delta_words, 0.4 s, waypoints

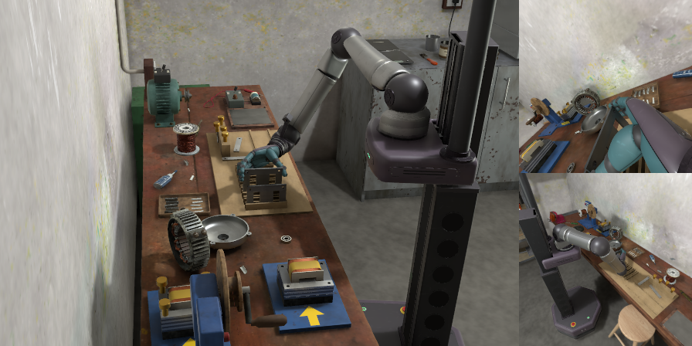R 27 884 1697, 13 27 -96, -98 -10 -16, 96, tips 15 -17 120, 20 115 118, 4 113 120, -13 111 119, -28 108 100. Base. Camera 994, 1 46 89, 100 -2 0

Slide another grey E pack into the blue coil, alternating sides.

R left 13 down 7 away 58 tipaway 16 tipleft 2t500507502i501490504m500498501r500497501l500501500 B500500500
